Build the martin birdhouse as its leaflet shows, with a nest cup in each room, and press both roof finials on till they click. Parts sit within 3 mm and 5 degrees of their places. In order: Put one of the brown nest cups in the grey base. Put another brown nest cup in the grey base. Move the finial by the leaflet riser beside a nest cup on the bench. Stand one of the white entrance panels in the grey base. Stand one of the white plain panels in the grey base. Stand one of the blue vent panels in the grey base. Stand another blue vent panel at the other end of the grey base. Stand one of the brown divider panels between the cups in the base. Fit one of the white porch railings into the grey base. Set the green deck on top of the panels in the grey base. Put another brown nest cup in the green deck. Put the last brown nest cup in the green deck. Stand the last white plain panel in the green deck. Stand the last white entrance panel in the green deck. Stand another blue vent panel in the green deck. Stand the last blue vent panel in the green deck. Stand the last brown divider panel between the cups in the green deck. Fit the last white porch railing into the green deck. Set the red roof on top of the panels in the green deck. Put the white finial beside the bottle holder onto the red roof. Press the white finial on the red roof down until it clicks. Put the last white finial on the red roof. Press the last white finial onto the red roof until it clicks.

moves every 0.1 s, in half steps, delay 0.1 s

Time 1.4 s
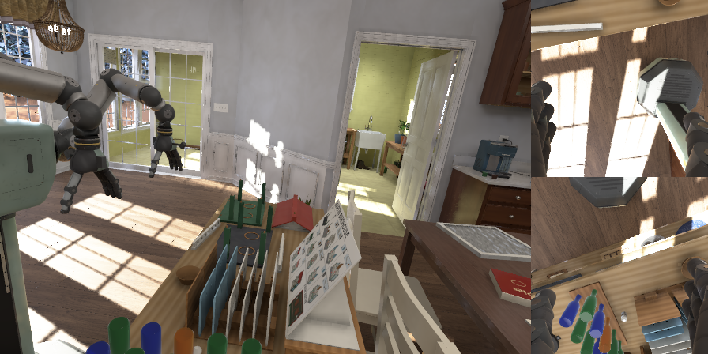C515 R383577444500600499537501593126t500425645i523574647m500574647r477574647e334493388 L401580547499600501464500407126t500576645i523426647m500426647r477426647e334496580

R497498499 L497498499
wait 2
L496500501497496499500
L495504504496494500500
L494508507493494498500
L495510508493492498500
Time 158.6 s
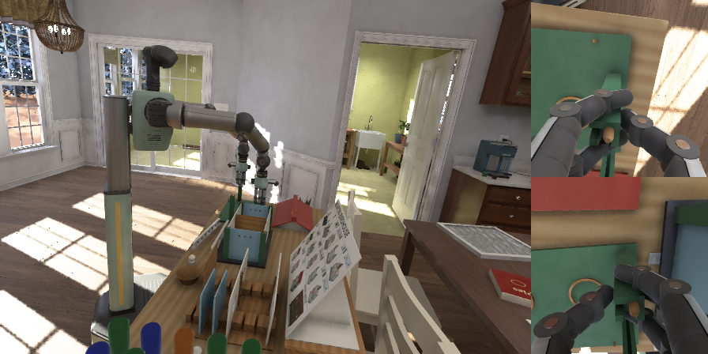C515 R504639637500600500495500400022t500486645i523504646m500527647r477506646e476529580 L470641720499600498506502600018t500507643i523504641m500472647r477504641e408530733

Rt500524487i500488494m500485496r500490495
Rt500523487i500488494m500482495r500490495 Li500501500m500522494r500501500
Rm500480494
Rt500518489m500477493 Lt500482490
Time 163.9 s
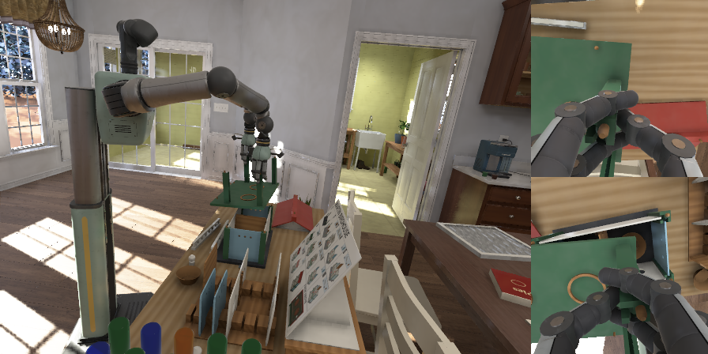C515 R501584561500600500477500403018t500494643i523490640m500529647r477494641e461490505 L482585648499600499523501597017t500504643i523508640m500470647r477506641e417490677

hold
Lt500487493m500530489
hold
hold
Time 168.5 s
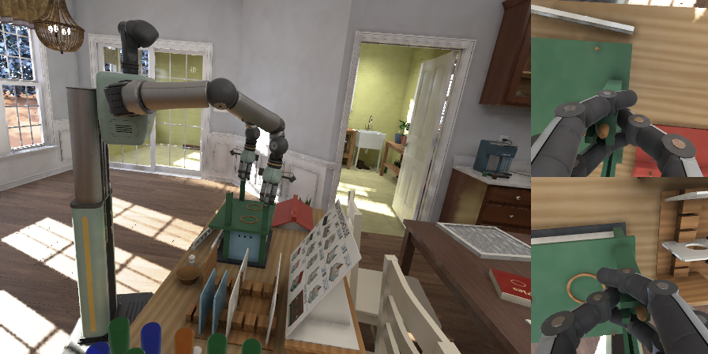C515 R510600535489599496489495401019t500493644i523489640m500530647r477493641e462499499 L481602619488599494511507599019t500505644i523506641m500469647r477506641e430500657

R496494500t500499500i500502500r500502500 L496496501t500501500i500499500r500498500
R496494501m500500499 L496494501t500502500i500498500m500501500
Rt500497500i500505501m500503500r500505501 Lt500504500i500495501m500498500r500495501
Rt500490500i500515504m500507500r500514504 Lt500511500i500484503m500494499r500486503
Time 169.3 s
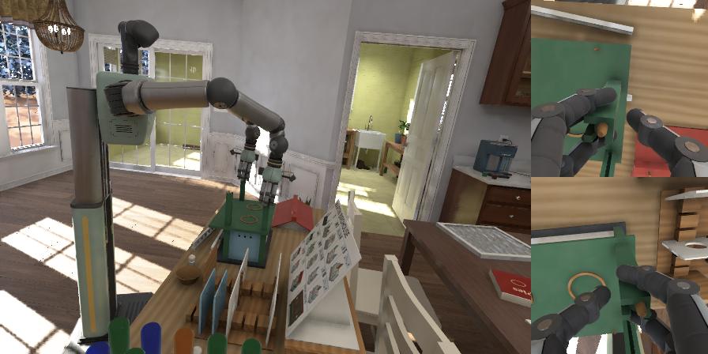C515 R510600535489599496489495401046t500478644i523514645m500541646r477515645e462498498 L481601619488599494511507599047t500521645i523482645m500457646r477486645e430500657

Ri500515501m500507500 Lm500494500r500485501
Rt500494500m500503500 Lt500506500m500498500
Rm500499500r500504500 Lr500496500
Rr500502500 Lm500502500
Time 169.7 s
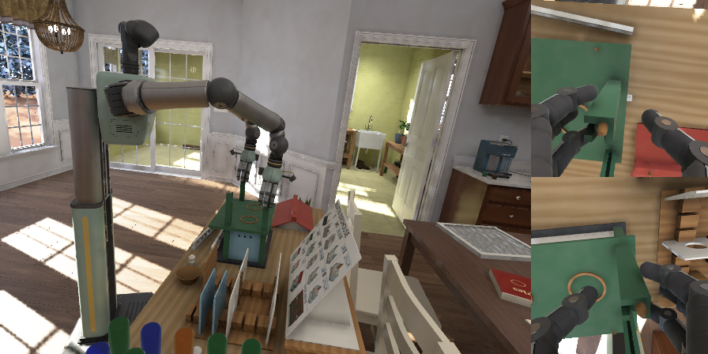C515 R510600535489599496489495401063t500468645i523531647m500549647r477530646e462498498 L481601619488599494511507599065t500533645i523469647m500450647r477470646e430500657

Rm500497500 Li500499500m500503500
Rm500497500 Lm500503500
R497482499t500494500i500506500m500503500r500506500 L496482501t500507500i500494500m500496500r500494500
R497454499t500490500i500509500m500508500r500509500 L496454501t500510500i500490500m500492500r500490500
R496434501t500488500i500512500m500511500r500512500 L496432501499502498500t500513500i500488500m500489500r500487500
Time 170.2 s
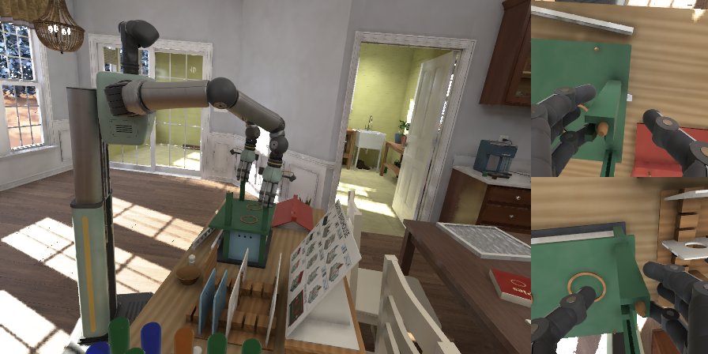C515 R510597535489599496489495401065t500465645i523534647m500547647r477534647e461496498 L481599619488599494511507599067t500535645i523466647m500451647r477466646e429498657

R494430500t500487500i500512500m500512500r500512500 L492426501496508495500t500513500i500488500m500488500r500487500
R478446491497510499500t500487500i500512500m500512500r500512500 L484430502490522489500t500513500i500488500m500488500r500488500
R453472477497526497500t500487500i500512500m500512500r500512500 L468440501481540477500t500513500i500488500m500489500r500488500e452464577
R428500460497544497500t500487500i500512500m500510500r500512500 L456452497476554468500t500513500i500488500m500492500r500488500e433474601
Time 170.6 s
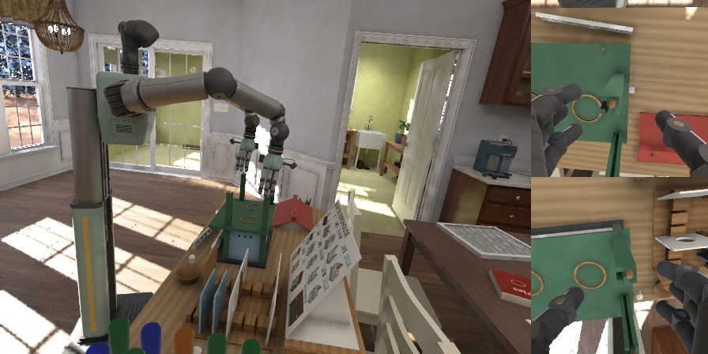C515 R507585534490599496483494402094t500451645i523548647m500562647r477548647e458490491 L479584619494599490523511597096t500550645i523452647m500436647r477451647e422489668

R411518450496560495500t500488500i500511500m500508500r500511500 L447460496477560461500t500514500i500488500m500493500r500488500e423486603
R408530446494568496500m500505500 L445468495480558458500t500512500i500488500m500495500r500489500e420500595
R414536451494570496500m500502500 L445472495483554459500t500511500i500488500r500489500e417508588
R420540455494572496500m500499500 L447478496486546462500t500511500i500489499r500491500
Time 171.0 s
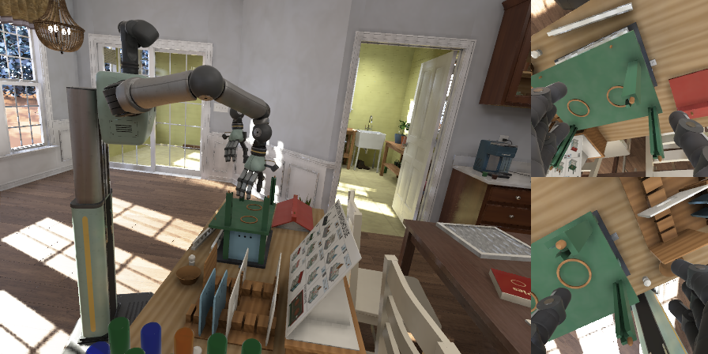C515 R489590523492600497442492419116t500439646i523560647m500572647r477560647e451494470 L468576617515595473565511575120t500564645i523437647m500427647r477437647e404487689

R425542457496574495500m500498500e467532440 L456484497492534471500t500510500i500492500r500492500
R429542458497574497500m500497500e463526441 L470490498496520482500i500495500r500495500
R432544459497572497500m500497500 L487496499498508494500r500497500
R434548460497572497500
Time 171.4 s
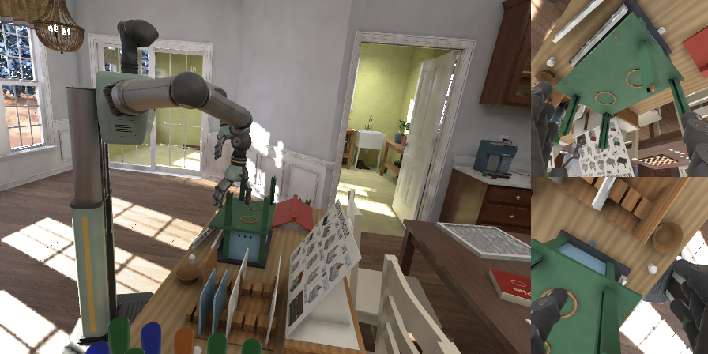C515 R473599514493600498408493462115t500437645i523561647m500570647r477561647e443501456 L461573617526589463581501559126t500575645i523426647m500426647r477427647e395490697

R438548463498572494500m500498500
R436552464498572494500m500498500
R436554466497572497500m500497500e469528467
R441560466499572496500m500497500
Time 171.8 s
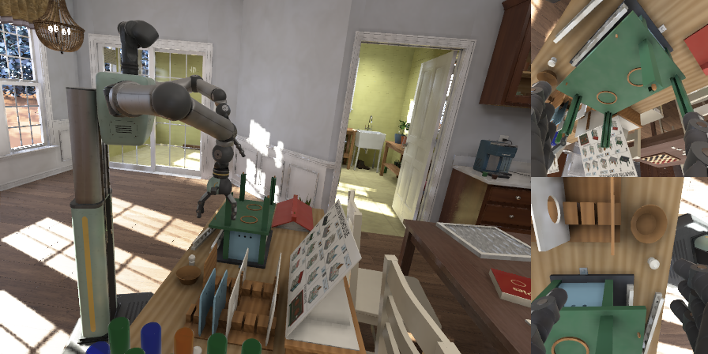C515 R459611506496600499401496515112t500437645i523561647m500567647r477561647e434509447 L461573616525589463581502558126t500576645i523426647m500426647r477426647e395489697

R443566468499572496500m500497500
R444576469499572496500m500497500e466542472
R447584471500572496500e469542479
R454592474500568496500m500498500e481540490
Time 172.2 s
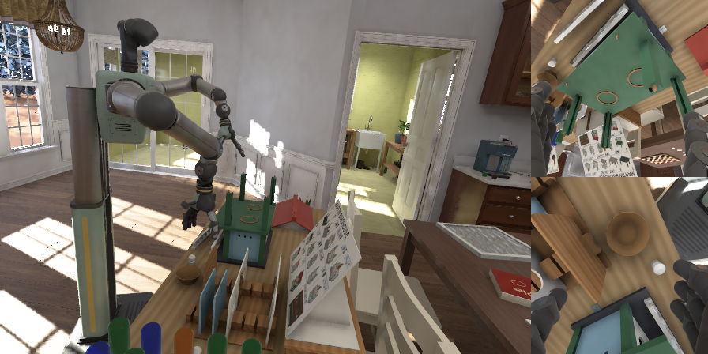C515 R448627500498600499424499565108t500437645i523561647m500563647r477561647e427517441 L461573617525589463581502558126t500576645i523426647m500426647r477426647e395489697

R465598481500562496500e494544502
R477590489501548497500e501546508
R490566495501528497500
R496538500
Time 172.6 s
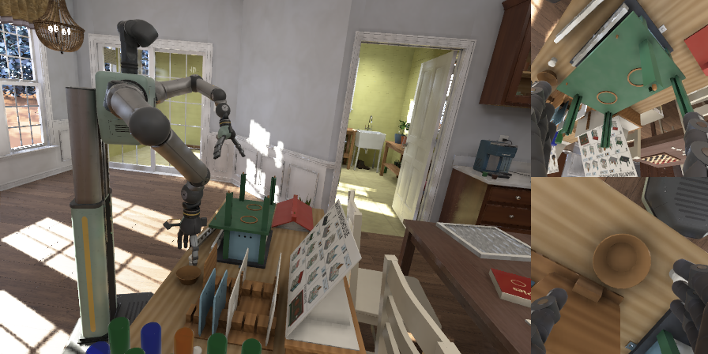C515 R442647496499600500456500590107t500437645i523561647m500561647r477561647e426526442 L461573617525589463581502559126t500576645i523426647m500426647r477426647e396489697

R498514501502502499500
hold
R496498501500500500500
hold
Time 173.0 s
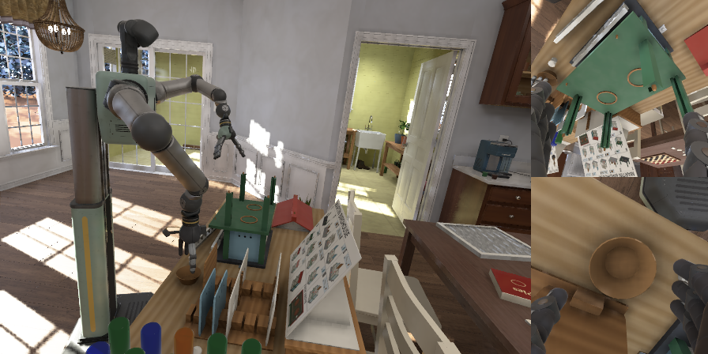C515 R442650496500600501459499591107t500437645i523561647m500561647r477561647e427527443 L461573617525589463581502558126t500576645i523426647m500426647r477426647e396489697

hold
R498520505
R496542506
R495552504
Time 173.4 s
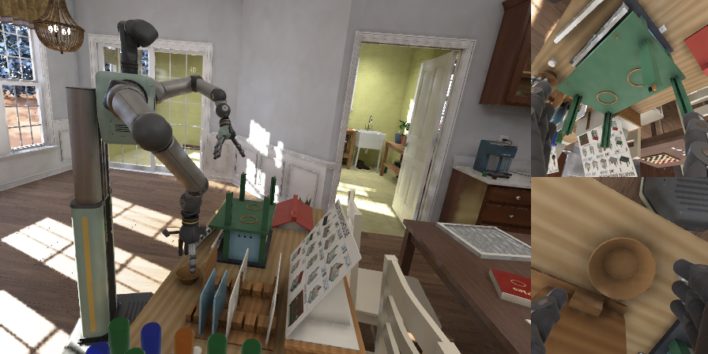C515 R441653496500600501459499591107t500437645i523561647m500561647r477561647e429529445 L461573617525589463581502558126t500576645i523426647m500426647r477426647e396489697

R497550503501500497500
R498544501
R498534501 L496498500
R498518501
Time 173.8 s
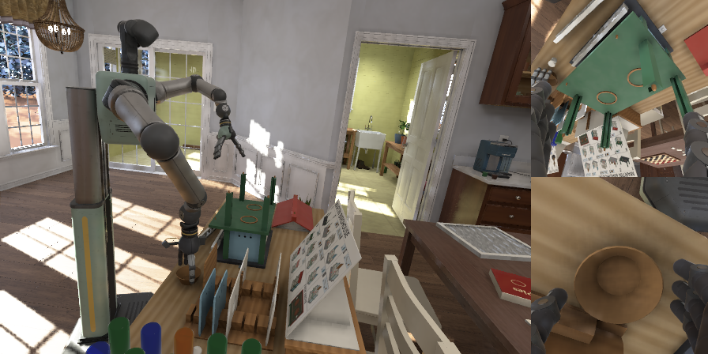C515 R441664497500600501459499591107t500437645i523561647m500561647r477561647e431535448 L461573617525589463581502558126t500576645i523426647m500426647r477426647e396489697

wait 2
Rt500501500i500499500r500499500
Rt500505500i500495500m500497500r500495500
Rt500508500i500492500m500493500r500492500
Rt500511500i500490500m500490500r500490500
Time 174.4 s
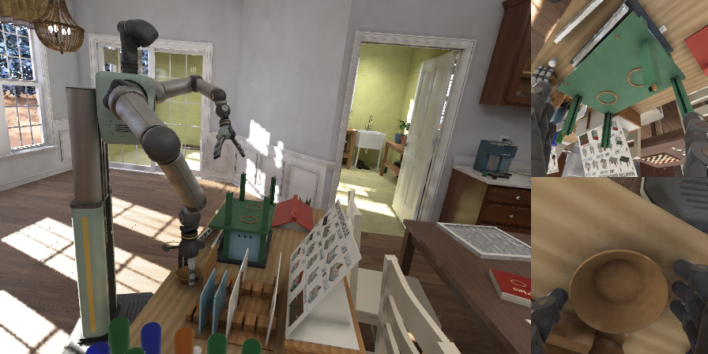C515 R441666497501600501459499591103t500439645i523558647m500560647r477558647e431535449 L461573616525589463581502558126t500576645i523426647m500426647r477426647e396489697

Ri500489500m500490500r500489500
Rt500507500i500489500m500490500r500488500
Rt500505500i500495500m500490500r500495500
Rt500506500i500495500m500497500r500495500
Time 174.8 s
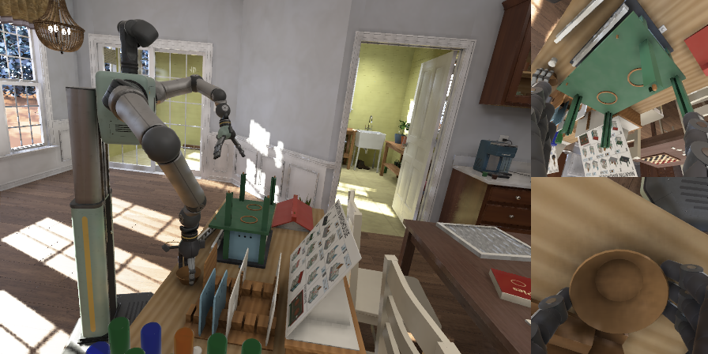C515 R441666497501600501459499591083t500448645i523546647m500548647r477545647e431535449 L461573616525589463581502558126t500576645i523426647m500426647r477426647e396489697

Rt500498500i500499500m500501500r500499500
Rt500503500i500497500m500498500r500497500
Rt500508501i500495500m500494500r500495500
Rt500511500i500494500m500493500r500494500
Rt500514499i500491499m500489499r500491499
Rt500514499i500491499r500491499
hold
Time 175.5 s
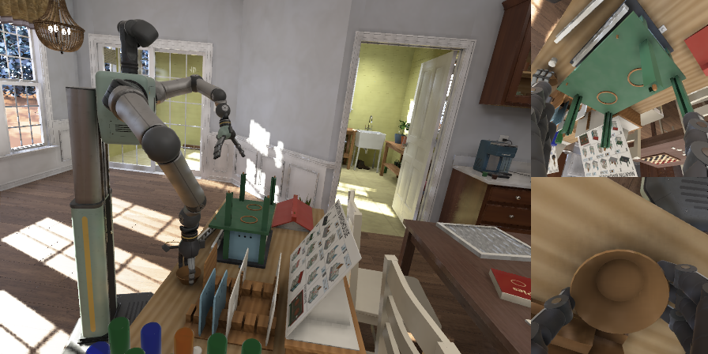C515 R441666497501600501459499591079t500449645i523542646m500546647r477541646e431535449 L461573616525589463581502558126t500576645i523426647m500426647r477426647e396489697

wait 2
R498470501e502480495
R496442506500498500500e494468483
R488428530500492500500e498472490
R476424558500486500500
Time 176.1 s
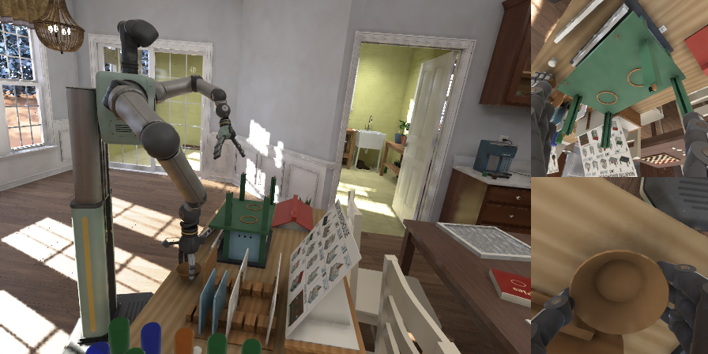C515 R441658498501600501458499591079t500449645i523542646m500546647r477541646e430530446 L461573616525589463581502558126t500576645i523426647m500426647r477426647e395489697

R471426583500482500500
R470434598498480501500
R476438609498478501500e576504579
R483442611500476500500e581498594
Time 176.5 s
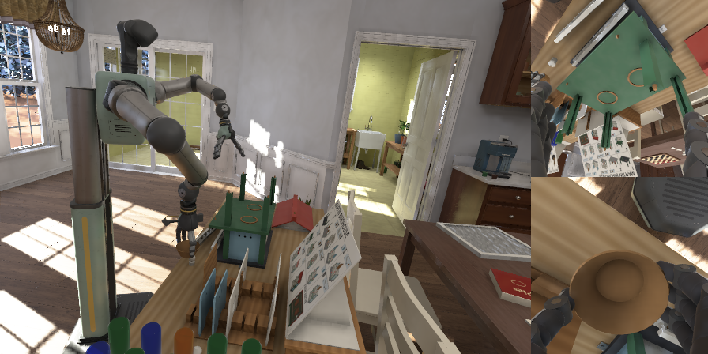C515 R435642516500600501445499584079t500449645i523542646m500546647r477541646e440530456 L461573616525589463581502559126t500576645i523426647m500426647r477426647e396489697

R490444612500474500500
R498446611498472501500
R507446612499472503500
R517446611501472502500
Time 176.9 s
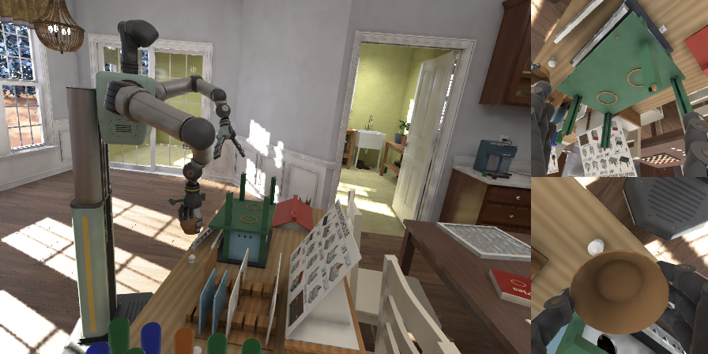C515 R434631540500600501429500571079t500449645i523542646m500546647r477541646e456528480 L461573617525589463581502558126t500576645i523426647m500426647r477426647e396489697

R531450608500470500500e543456610
R542452604500470500500e534440609
R555454599500470500500e522442594
R565458591500472500500
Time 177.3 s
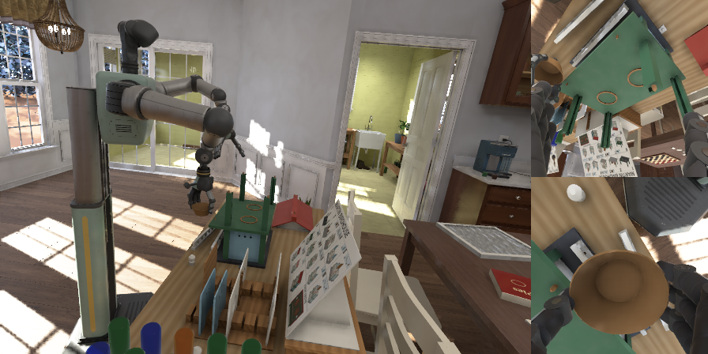C515 R443620563500600500416500554079t500449645i523542646m500546647r477541646e463517503 L461573617525589463581502558126t500576645i523426647m500426647r477426647e395489697

R580462584502472499500
R589468574502472499500
R598474564500472500500
R604480556500474500500e497478561
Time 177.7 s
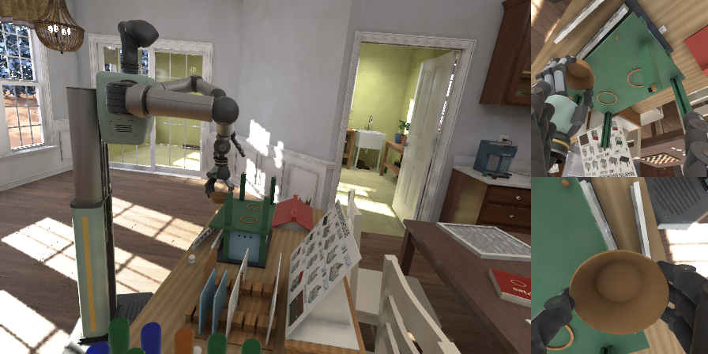C515 R461612581499600500406499534079t500449645i523542646m500546647r477541646e464511516 L461573617525589463581502558126t500576645i523426647m500426647r477426647e395489697

R609486547501476497500e494482560
R614494539501478497500e493494562
R608510527501480497500e489508564
R598524517501482497500e487526564
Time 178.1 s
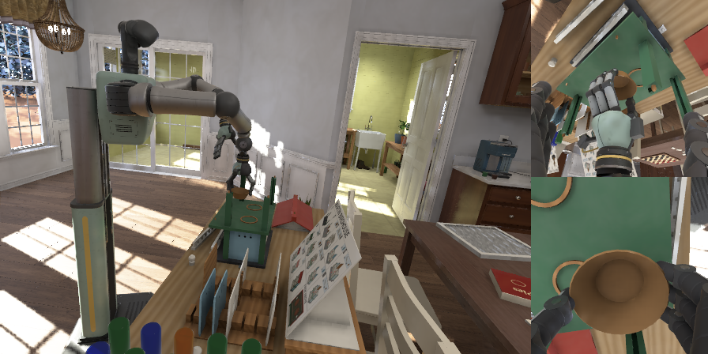C515 R485611591499600500402499517079t500449645i523542646m500546647r477541646e462510530 L461573617525589463581502558126t500576645i523426647m500426647r477426647e395489697

R562534507501488497500e490534548
R525536497e493534526
R504524494e497522510
R499508496
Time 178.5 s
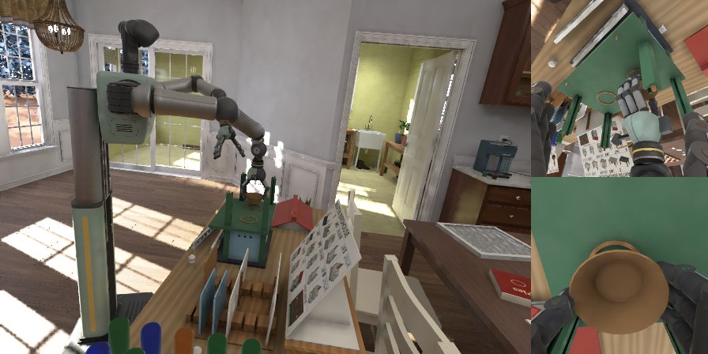C515 R497617593499600500401499510079t500449645i523542646m500546647r477540646e461515536 L461573617525589463581502558126t500576645i523426647m500426647r477426647e396489697

hold
hold
R499500496500500500500
hold
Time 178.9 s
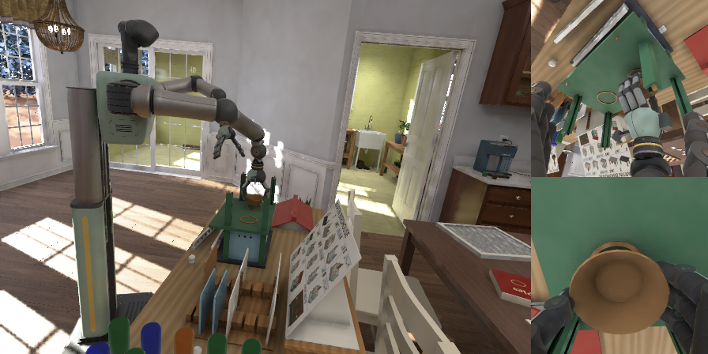C515 R497618593500600500401500510079t500449645i523542646m500546647r477540646e461515536 L461573617525589463581502558126t500576645i523426647m500426647r477426647e395489697

R499500496
R498504494
R498508494
R500508494
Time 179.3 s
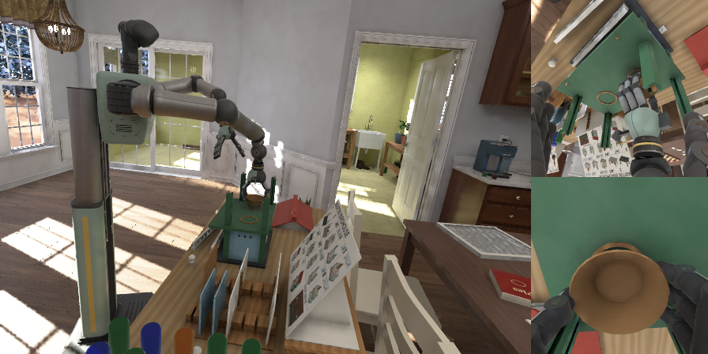C515 R497619592500600500401500510079t500449645i523542646m500546647r477540646e461516536 L461573617525589463581502558126t500576645i523426647m500426647r477426647e395489697

R498508494
R498510494
R498510494499500498500
R499510496
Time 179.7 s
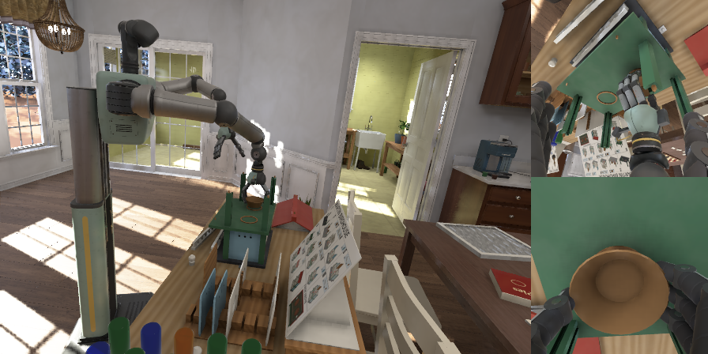C515 R498622592500600500401500510079t500449645i523542646m500546647r477540646e460518536 L461573617525589463581502558126t500576645i523426647m500426647r477426647e395489697

R499510496
R499510496
hold
R497498497
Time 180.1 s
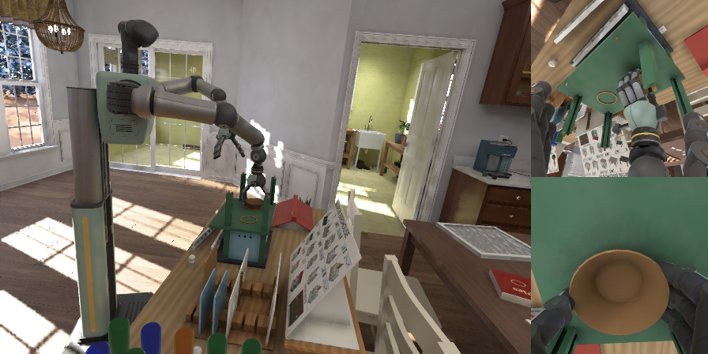C515 R498623592501600500401501510079t500450645i523542646m500546646r477540646e460519536 L461573617525589463581502558126t500576645i523426647m500426647r477426647e395489697

hold
hold
hold
R499498496
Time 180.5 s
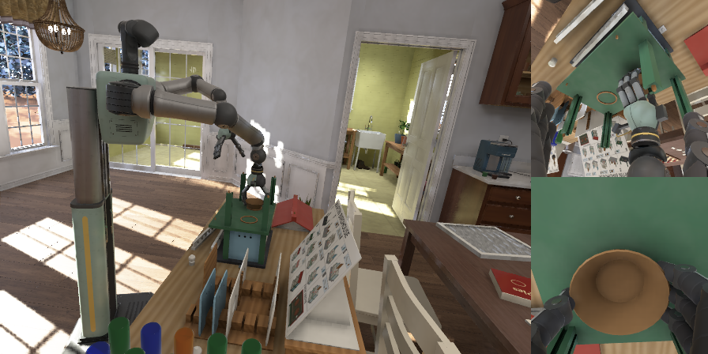C515 R498623592501600500401501510079t500450645i523542646m500546646r477540646e460519536 L461573617525589463581502558126t500576645i523426647m500426647r477426647e395489697

hold
Rt500508500i500495500m500494500r500496500
Rt500501500i500499500m500499500r500499500
Rt500499500i500501500m500501500r500501500
hold
Rt500499500i500501500m500501500r500501500
Ri500501500m500501500r500501500
Rt500496500i500505500m500504500r500505500
Rt500493500i500513500m500507500r500513500
Rt500491500i500514500m500510500r500515500
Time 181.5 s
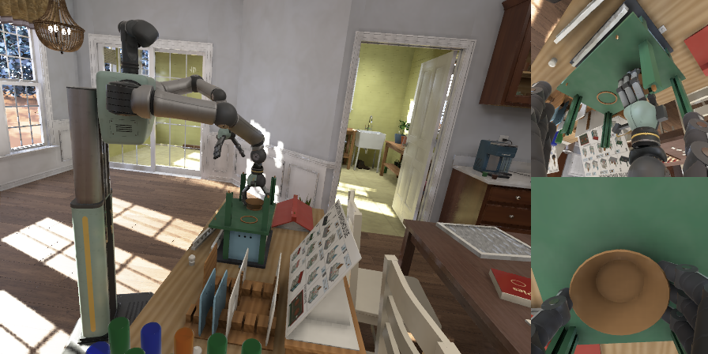C515 R498623592501600500401501510086t500446645i523545646m500550647r477544647e460519536 L461573617525589463581502558126t500576645i523426647m500426647r477426647e395489697

Rt500490500i500513500m500511500r500514500
Rt500494500i500508500r500509500
Rt500497500m500503500
Rt500501500
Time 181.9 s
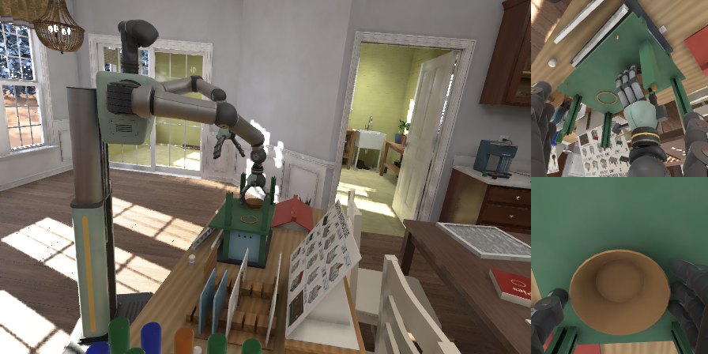C515 R498623592501600500401501510107t500437645i523560647m500561647r477560647e460519536 L461573617525589463581502558126t500576645i523426647m500426647r477426647e395489697

hold
hold
Rt500499500
Rt500499500
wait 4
R499498496
hold
hold
R499468496
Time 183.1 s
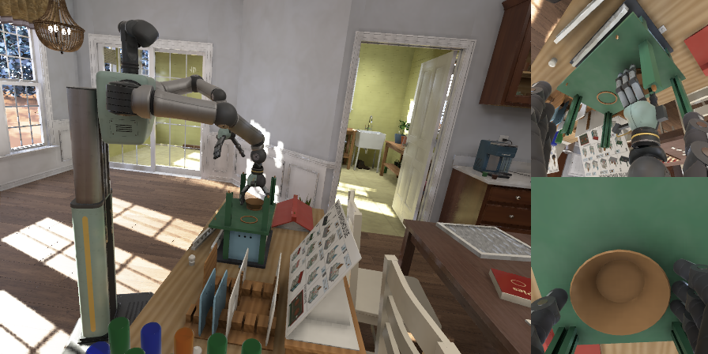C515 R498623592501600500401501510106t500437645i523561647m500561647r477561647e460519536 L461573617525589463581502558126t500576645i523426647m500426647r477426647e395489697

R500434494500496500500
R507406478499490498500
R515396458499484498500
R523402434499482498500
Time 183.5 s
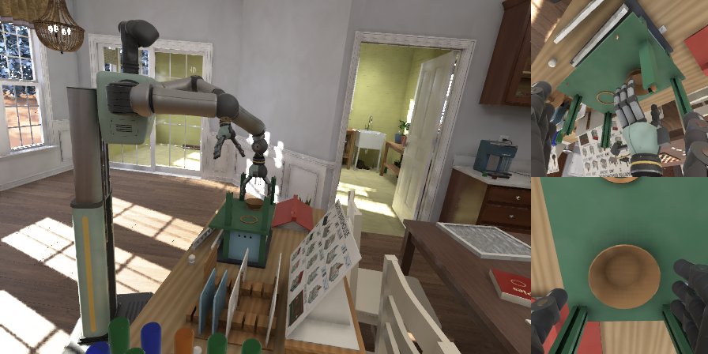C515 R500606587502600500400502503106t500437645i523561647m500561647r477561647e462507529 L461573617525589463581502558126t500576645i523426647m500426647r477426647e395489697

R526414414499478498500
R527432399499476498500
R523444389497476497500
R515458384497474497500e489460412
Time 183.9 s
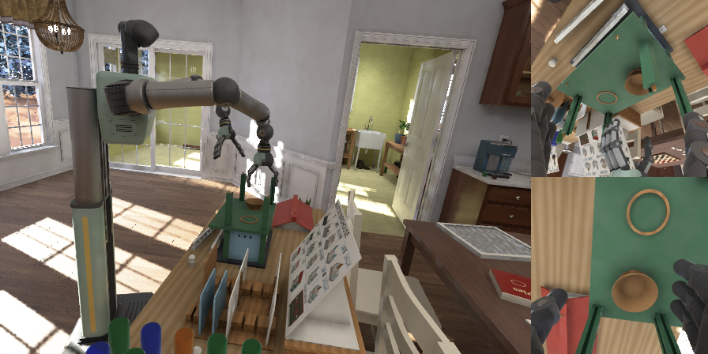C515 R505590567504600499401504486106t500437645i523561647m500561647r477561647e462495510 L461573617525589463581502558126t500576645i523426647m500426647r477426647e395489697

R508466378497472497500e483462408
R501474374497472497500
R494482374497472497500
R485494373495470498500
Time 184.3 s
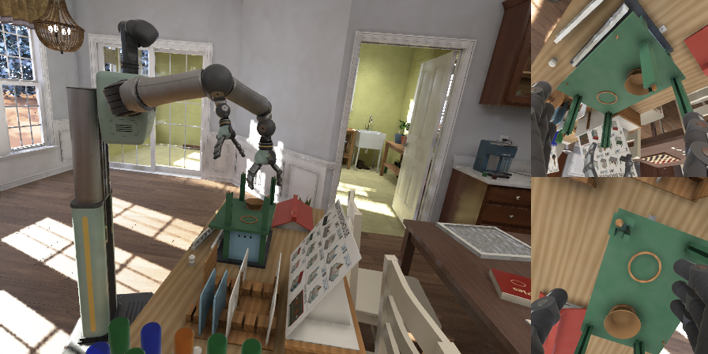C515 R506585540507600499407507465106t500437645i523561647m500561647r477561647e457488487 L461573617525589463581502558126t500576645i523426647m500426647r477426647e395489697

R481502377494470496500
R472510378494472496500
R463518382495474498500
R456528386495474498500
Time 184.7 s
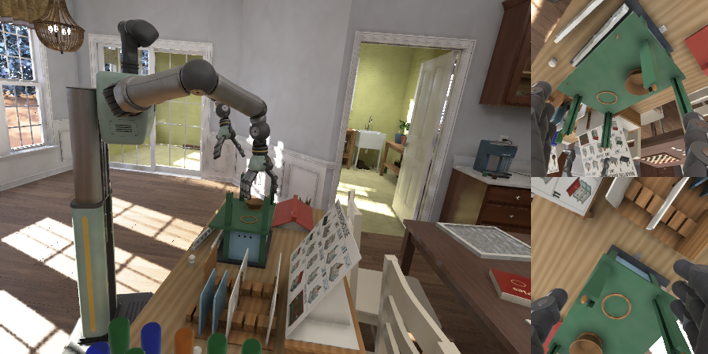C515 R500587514510599497417507445106t500437645i523561647m500561647r477561647e447490465 L461573617525589463581502558126t500576645i523426647m500426647r477426647e395489697

R452538392495474498500
R447552402495476498500e441554420
R447564413495478498500e438570425
R450582429495480498500e447566443
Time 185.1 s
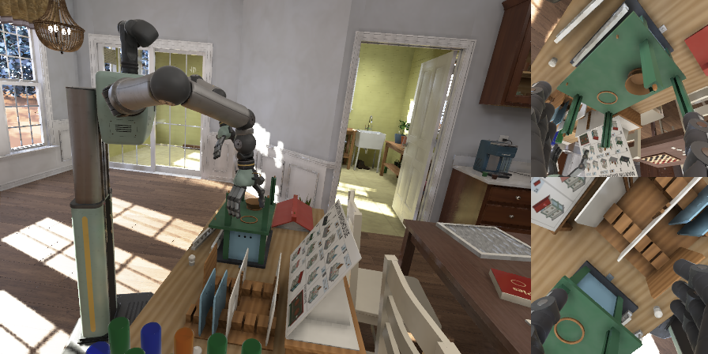C515 R489599492513599497428507430106t500437645i523561647m500561647r477561647e432501446 L461573616525589463581502558126t500576645i523426647m500426647r477426647e395489697

R460586449497482497500e464554466
R473574472497486499500e483544483
R488550490497492499500
R495526498
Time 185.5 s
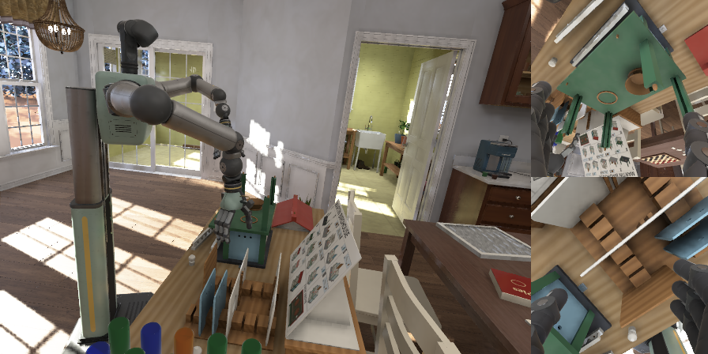C515 R484614485515599496436506423106t500437645i523561647m500561647r477561647e427510441 L461573616525589463581502559126t500576645i523426647m500426647r477426647e395489697

hold
hold
hold
hold
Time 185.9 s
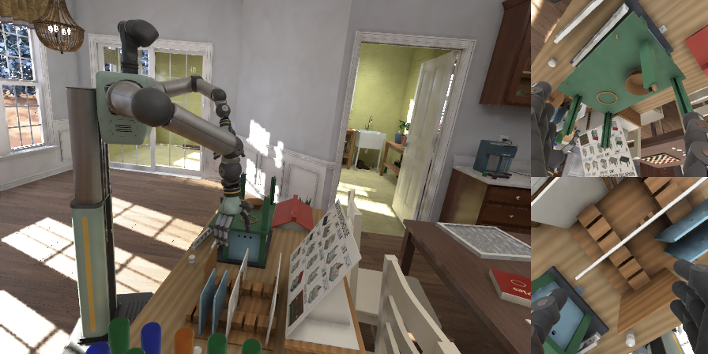C515 R484616485515599496436506423106t500437645i523561647m500561647r477561647e427511441 L461573616525589463581502558126t500576645i523426647m500426647r477426647e396489697

hold
R500498504
R498498507
hold
hold
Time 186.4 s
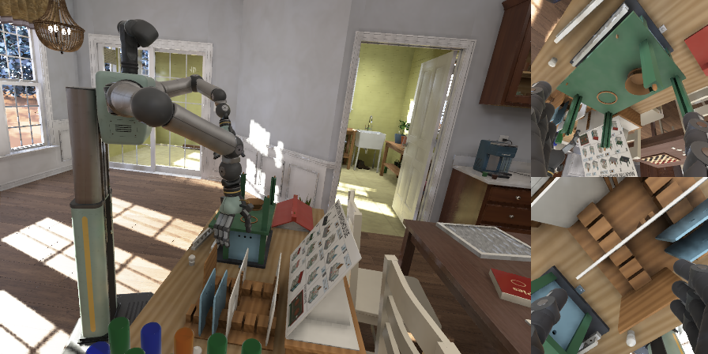C515 R484616485515599496436506423106t500437645i523561647m500561647r477561647e428510442 L461573616525589463581502558126t500576645i523426647m500426647r477426647e396489697

hold
B499499501
B496494505
B491487510
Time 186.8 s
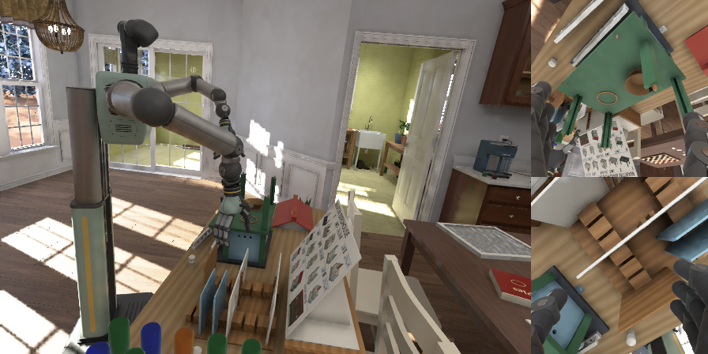C515 R484616485515599496437506423106t500437645i523561647m500561647r477561647e428510441 L460573617525589463581502559126t500576645i523426647m500426647r477426647e394489696

B485479516
B480471522
B476465527
B472459531
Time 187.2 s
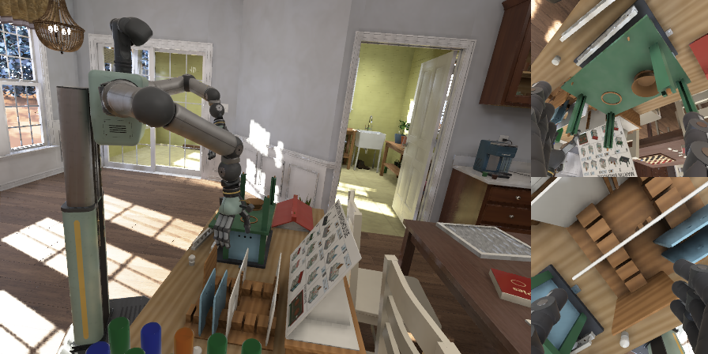C515 R483615481515599497442506419106t500437645i523561647m500561647r477561647e430510433 L452573610527589465577502564126t500576645i523426647m500426647r477426647e381489686

B469454535
B467449539
B465446541
B463444543
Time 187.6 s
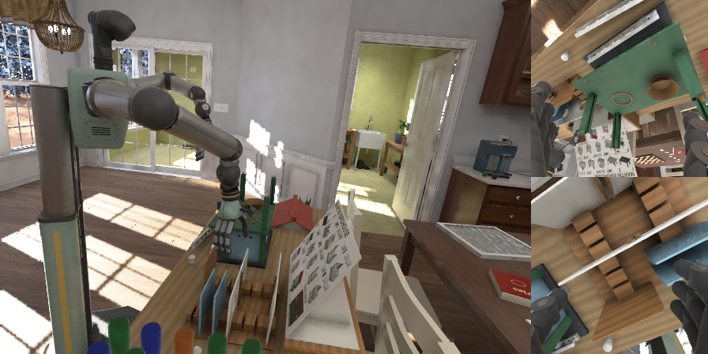C515 R484616473515599498451506413106t500437645i523561647m500561647r477561647e437510419 L438573598531589468569502572126t500576645i523426647m500426647r477426647e359489664

B462443544
B461442544
B462443544
B463444543
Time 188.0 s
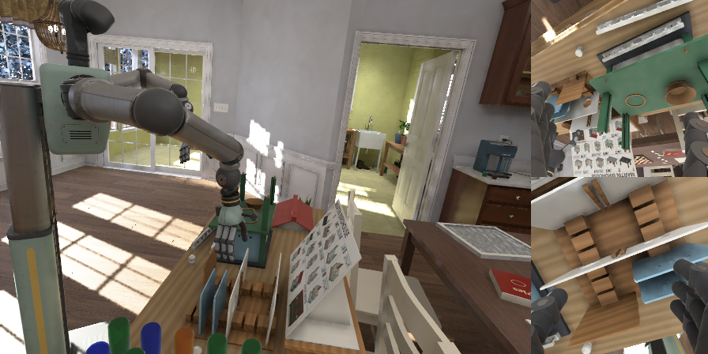C515 R486616463515599501464506407106t500437645i523561647m500561647r477561647e446510404 L423573581535589473559502581126t500576645i523426647m500426647r477426647e336489637

B465447540
B467450538
B470455535
B474462530
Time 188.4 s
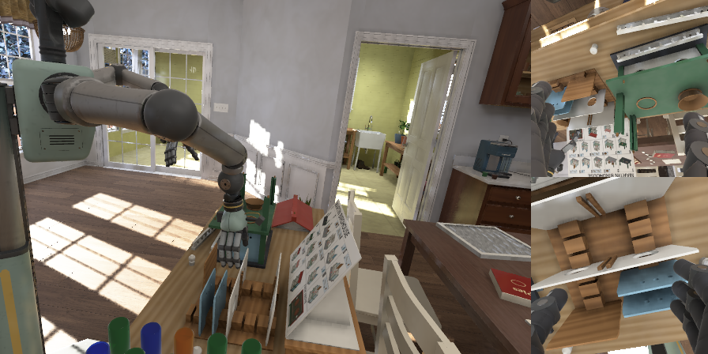C515 R489616455515599503474507404106t500437645i523561647m500561647r477561647e456510392 L413573564538590477549501587126t500576645i523426647m500426647r477426647e320489610

B477467526
B482474520
B487481514
B493489508
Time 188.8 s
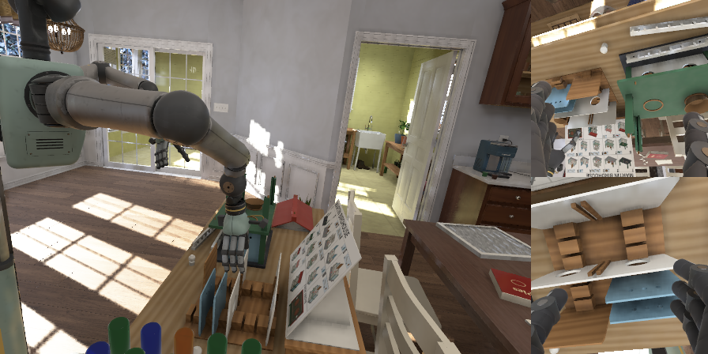C515 R491616451515599504481506402106t500437645i523561647m500561647r477561647e462510386 L408573555540589480543501590126t500576645i523426647m500426647r477426647e312489595

hold
hold
hold
hold
